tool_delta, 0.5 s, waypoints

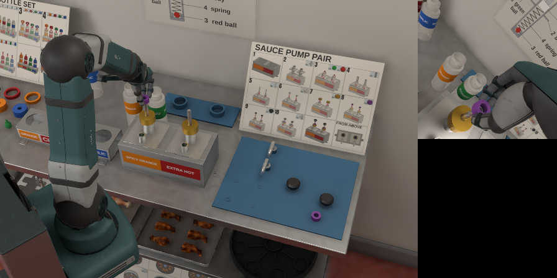R -229 1107 1274, -1 100 0, 22 0 97, 22, tips 15 27 125, 21 63 126, 4 63 126. Base. Camera 1350, -2 71 70, 100 3 0

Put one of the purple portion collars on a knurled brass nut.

R499501541500500500485t500505499i500495499m500499500 B500500500
